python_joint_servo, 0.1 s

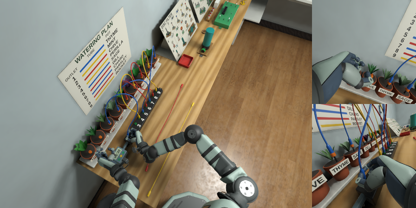R joints 93 13 60 86 40 70 53, 669 -64 53, 83 44 -35, 50 -87 7, 1, tips 17 29 90, 16 47 91, 5 38 53, -9 37 47. L joints 133 8 38 110 45 52 81, 632 78 207, 76 -56 -32, -62 -77 -13, 11, tips 15 -22 91, 14 -56 92, 5 -36 62, -8 -34 56. Torso joints 634. Base. Camera 259 91 1151, 35 -33 -88, -70 -71 -1
right.servo_j([1.630, 0.234, 1.045, 1.499, 0.698, 1.221, 0.919])
right.gripper.move(0.001)
right.move_thumb(0.017, 0.029, 0.090)
right.move_index(0.016, 0.047, 0.091)
right.move_middle(0.005, 0.038, 0.053)
right.move_ring(-0.009, 0.037, 0.047)
left.servo_j([2.321, 0.138, 0.656, 1.913, 0.784, 0.905, 1.408])
left.gripper.move(0.011)
left.move_thumb(0.015, -0.022, 0.091)
left.move_index(0.014, -0.056, 0.092)
left.move_middle(0.005, -0.036, 0.062)
left.move_ring(-0.008, -0.034, 0.056)
torso.move(0.634)
base.move(0.000, 0.000, 0.000)

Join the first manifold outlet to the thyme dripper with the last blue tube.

right.servo_j([1.605, 0.190, 1.030, 1.453, 0.737, 1.255, 0.882])
right.gripper.move(0.000)
right.move_thumb(0.018, 0.050, 0.078)
right.move_index(0.021, 0.028, 0.076)
left.servo_j([2.320, 0.138, 0.654, 1.909, 0.778, 0.902, 1.403])
left.move_thumb(0.015, -0.022, 0.090)
left.move_middle(0.005, -0.037, 0.063)
